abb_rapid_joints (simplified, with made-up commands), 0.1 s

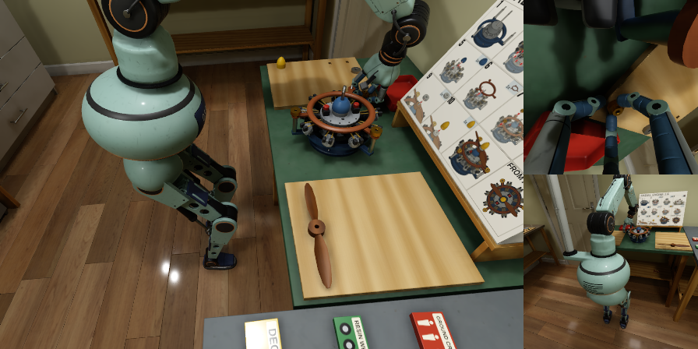R joints 8 50 76 25 55 -126, 558 -3 824, -7 34 -94, -20 92 35, 24, tips 0 -17 146, 17 9 145, -20 13 146. Torso joints 268. Base. Camera 204 -758 1342, 2 67 -74, 100 -8 -4
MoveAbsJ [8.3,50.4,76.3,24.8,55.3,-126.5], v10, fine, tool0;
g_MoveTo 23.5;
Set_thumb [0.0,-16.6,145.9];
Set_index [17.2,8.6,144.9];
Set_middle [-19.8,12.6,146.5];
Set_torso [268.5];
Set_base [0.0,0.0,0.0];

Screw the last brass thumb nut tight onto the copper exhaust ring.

MoveAbsJ [8.3,50.8,76.0,24.5,55.4,-126.2], v20, fine, tool0;
g_MoveTo 3.1;
Set_thumb [0.0,-2.1,138.9];
Set_index [1.6,2.6,137.9];
Set_middle [1.8,-1.9,134.5];
Set_base [-0.1,0.1,0.0];
